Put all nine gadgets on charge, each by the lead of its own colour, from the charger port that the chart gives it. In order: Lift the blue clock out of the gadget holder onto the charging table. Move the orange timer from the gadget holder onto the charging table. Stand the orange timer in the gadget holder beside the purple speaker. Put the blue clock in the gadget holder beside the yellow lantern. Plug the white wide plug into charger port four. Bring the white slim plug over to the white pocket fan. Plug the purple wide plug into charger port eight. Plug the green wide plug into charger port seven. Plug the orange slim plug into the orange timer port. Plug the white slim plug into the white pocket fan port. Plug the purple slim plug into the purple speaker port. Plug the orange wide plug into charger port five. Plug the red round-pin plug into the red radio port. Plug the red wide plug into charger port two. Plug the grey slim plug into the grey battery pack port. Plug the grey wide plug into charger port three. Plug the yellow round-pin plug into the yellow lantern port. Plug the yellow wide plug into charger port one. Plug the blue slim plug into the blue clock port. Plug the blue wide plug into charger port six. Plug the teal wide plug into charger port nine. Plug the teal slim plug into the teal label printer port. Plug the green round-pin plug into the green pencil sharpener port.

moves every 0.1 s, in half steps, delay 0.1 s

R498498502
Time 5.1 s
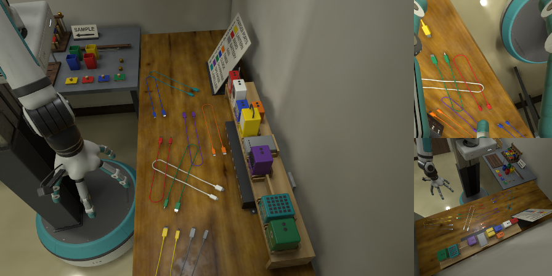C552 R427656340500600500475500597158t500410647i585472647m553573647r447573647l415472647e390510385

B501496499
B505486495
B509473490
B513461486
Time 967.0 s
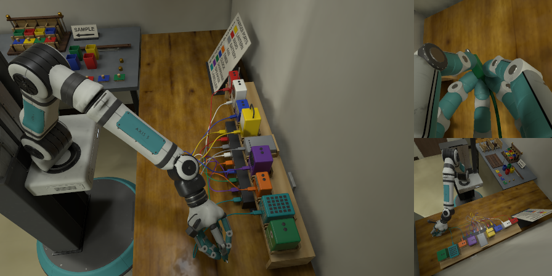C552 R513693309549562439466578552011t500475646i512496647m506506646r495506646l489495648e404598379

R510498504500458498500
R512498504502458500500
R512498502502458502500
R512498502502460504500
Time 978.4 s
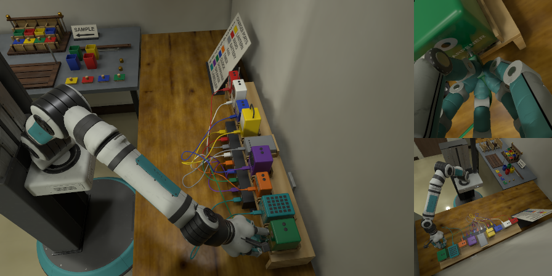C552 R539698317566574511427567489006t500484643i512498648m505507647r494506647l489498649e418612360

R514494502500500492500t500501500i481504489m489485491r512486491l522506489
Rt500501500i481504489
Ri481504489r512485491l522505489
Rt500501500m488483491r513484491l523506489
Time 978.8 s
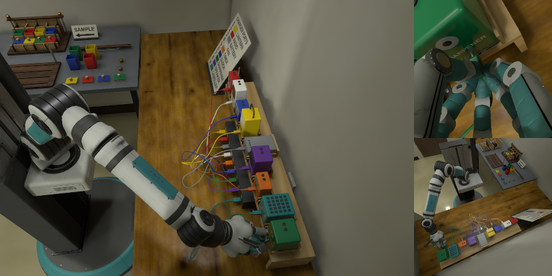C552 R539698317569572512429570489005t500485642i512498648m505507649r494506649l489498651e418612360

Ri480504489l524506489
Rm487482490r513483490
Rt500501500r514483489l525506487
Ri480505488m487481489
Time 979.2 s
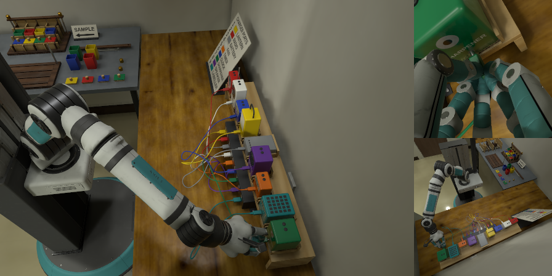C552 R538698317569572512429570489005t500486642i512498649m505507651r494506651l489499652e418611360

Ri479505488m486481488r514483488
Rt500501500i478505488r514482488l525506487
Ri478505489
Ri478505489
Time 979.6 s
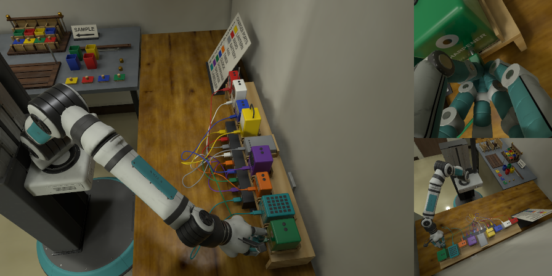C552 R538698317568572512429569489003t500487642i512498650m505506651r495505651l489498652e418611360

Ri477505489
hold
Rt500501500i476506488
hold
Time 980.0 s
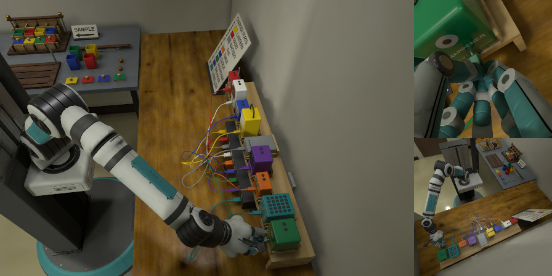C552 R538698317569572512429570489002t500488642i512499651m505506651r495505651l489498652e418611360

Rl526506486
Rm486481487
Ri476505487
Ri475505487l526506486
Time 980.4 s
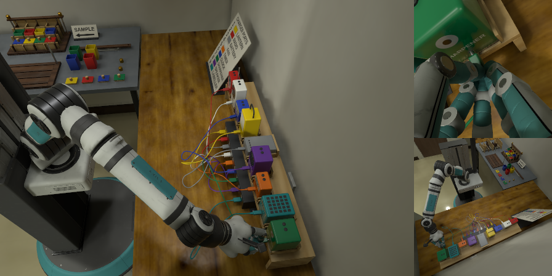C552 R538698317569572512429570489002t500488643i512499652m506506651r495505651l490499652e418611360

Rm485481487
hold
hold
hold
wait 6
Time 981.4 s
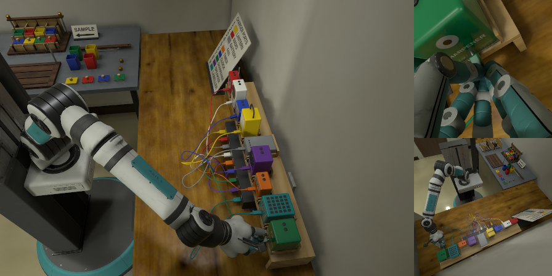C552 R538698317569572511429570489003t500488642i512499652m506507651r495506651l490499652e418611360

hold
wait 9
R516498502
R514498502
hold
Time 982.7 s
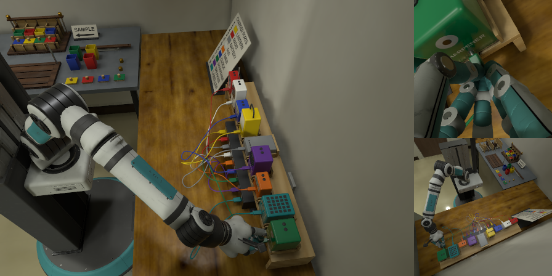C552 R538698317569572512429570489002t500488643i512499652m506506651r495505651l490499652e418611360

R514496504r514482488
hold
R500500500500500500500
hold
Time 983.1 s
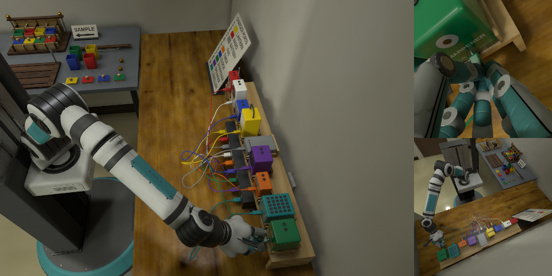C552 R538698316568572511429569489001t500488643i512498652m506504651r495503650l490497652e417611361

hold
R506498502t500501499l525509486
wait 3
R514496502500500498500
R520496505500500496500
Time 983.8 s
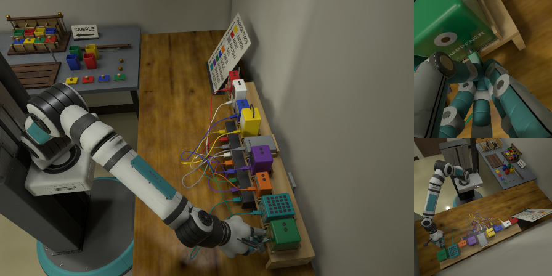C552 R538698316568572512429569489000t500488642i512497653m506504650r495503649l490497652e418611360

R516496504
R512496504
hold
hold
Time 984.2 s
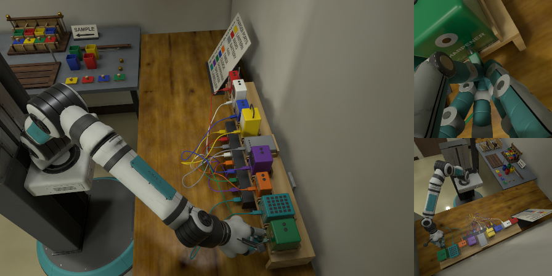C552 R538698317569572512429570489001t500488642i513498653m506504651r496504650l490497652e417611361

hold
hold
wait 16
R510496504
hold
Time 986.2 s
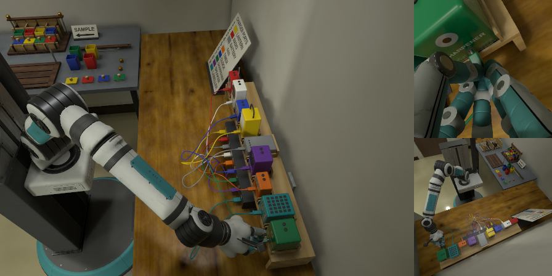C552 R538698317569572512429570489000t500488642i513498653m506504651r496504650l490497652e417611361

R508496504
hold
hold
R510496504
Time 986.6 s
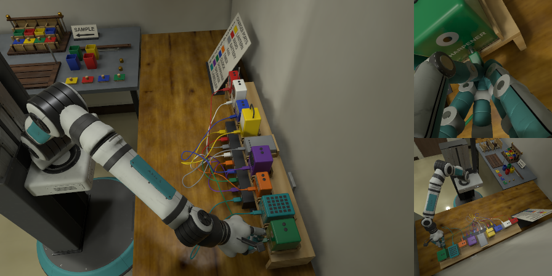C552 R538698317569572511429570489000t500488642i513498653m506504651r496503650l490497652e417611361

R514496504
hold
R514494506
hold
R514496504
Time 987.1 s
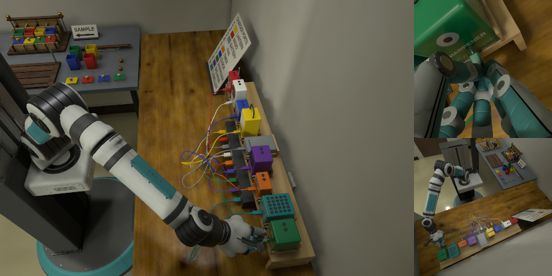C552 R538698317569572511429570489001t500488642i513499652m506505651r496503650l490497652e417611361

hold
hold
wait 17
R514498504
R514500504
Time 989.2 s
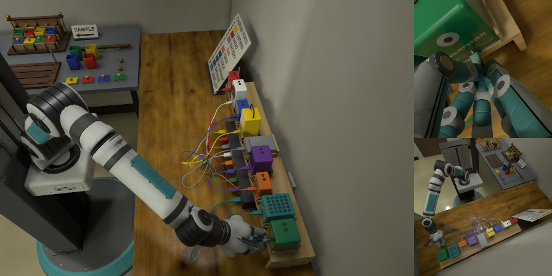C552 R538698317569572511429570489001t500488642i513499652m506505651r496503650l490497652e417611361

hold
hold
hold
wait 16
Rt500503499i471507484m483480485r516481486l528509484
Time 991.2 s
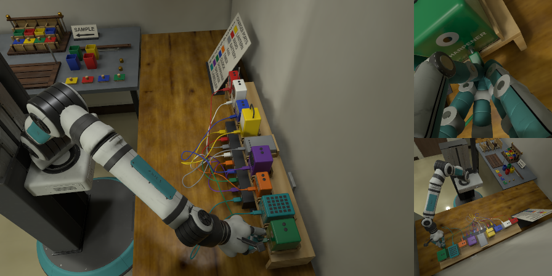C552 R538698317569571511429570489000t500489642i513498652m506504651r496503650l490497652e417611361

Rt500508495i462510475m477473476r521474477l537512475
R516498504t500509495i460510474m476471475r522473476l539513474
R518498504i460510473r522473476
Rt500506496l539512473
R520498503m477472475
R520498505
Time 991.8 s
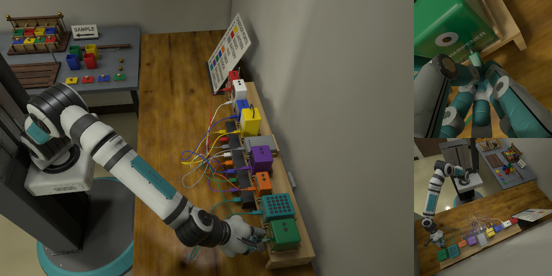C552 R538698317569572512429570489000t500492641i512499652m505504650r495503650l490497652e418611360

Rr523473475
hold
hold
hold
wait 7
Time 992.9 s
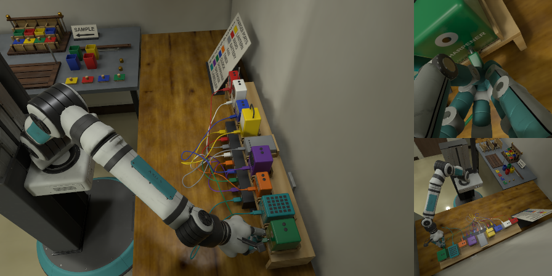C552 R538698317569572512429570489000t500492640i512499652m505504650r495503650l490497652e418611361

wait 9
R516496504500502498500i461510475m477472476r522474477l539512474
R514496504500500500500t500504497i463510476m478474477r521475478l537511475
R512494500500492504500t500503498i464509477m479475478r521476479l536511476
R510494496498484506500i465509478m479475479r520476480l536511477
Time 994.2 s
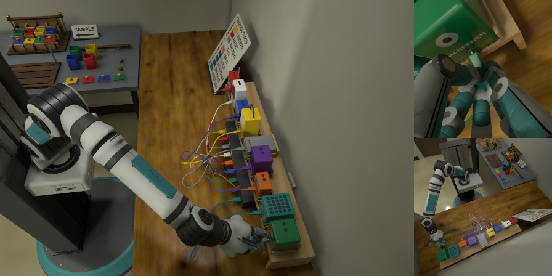C552 R538698317566574514428567486000t500492640i511499652m505504650r495502650l490497652e418612360

R510494496498482506500m480476480l535511477
R512494496498482504500t500502498i466509479r520477480
R512496498500484502500r520478481l535512478
R512496498500486502500l534512478
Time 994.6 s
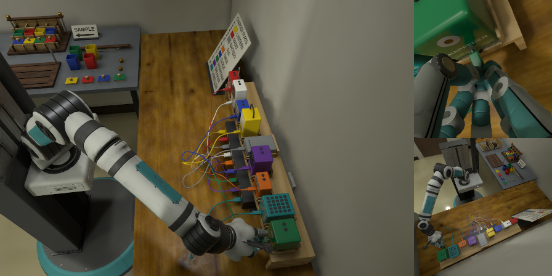C552 R538697316561576521427564477000t500491640i511499652m505503650r495502649l490496652e421615357

R514498500t500503499m481477481
R514498502498496498500i466508480
Rt500502499
R512498504500500498500r520478482
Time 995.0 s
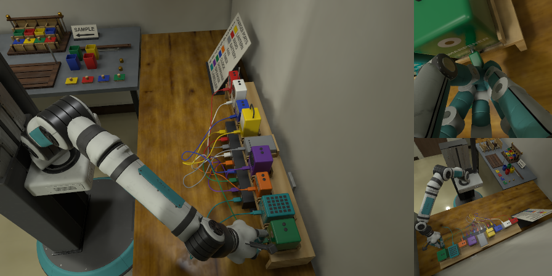C552 R538697315560577522428564474000t500492641i511499652m505504650r495502650l490496652e422617356

Ri467508480
hold
hold
hold
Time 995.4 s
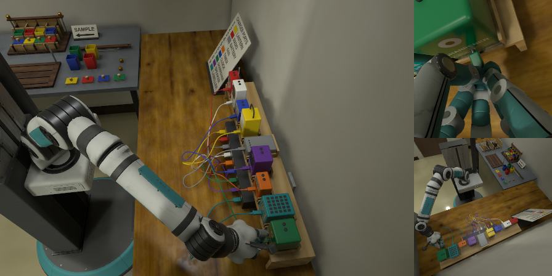C552 R538697315560577522427564474000t500491641i511499652m504504650r494502649l490496652e422617356

hold
hold
hold
Rl534512479
hold
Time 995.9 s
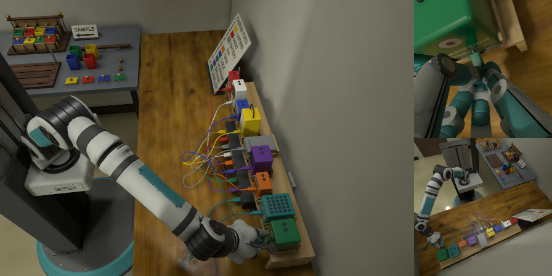C552 R538697315560577523427564474000t500491641i511499652m504504650r494502649l490496652e422617356

hold
hold
hold
hold
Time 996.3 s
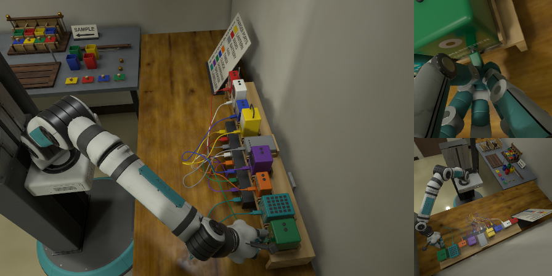C552 R538697315560577523427564474000t500491641i510499651m504504650r494502649l489496652e422617356

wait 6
R510500504500506498500
R512500506500512498500
R512498508500514498500
R512498510500514498500
